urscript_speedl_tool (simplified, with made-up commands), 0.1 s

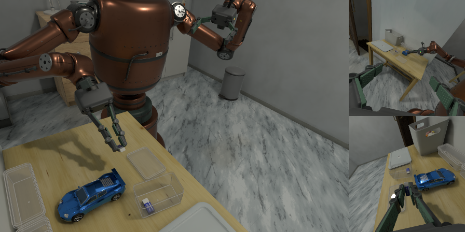R -129 423 454, 55 59 -59, -77 8 -64, 16. L 157 206 879, -47 43 -77, -87 -9 49, 138. Camera 527, 5 57 82, 100 -9 0

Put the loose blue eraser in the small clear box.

right: speedl(in_tool([0.134, -0.066, 0.183, -0.26, -0.48, 0.20]), a=5)
right: rq_move(231)
left: speedl(in_tool([0.000, 0.000, 0.000, 0.00, 0.00, 0.00]), a=5)
left: rq_move(0)
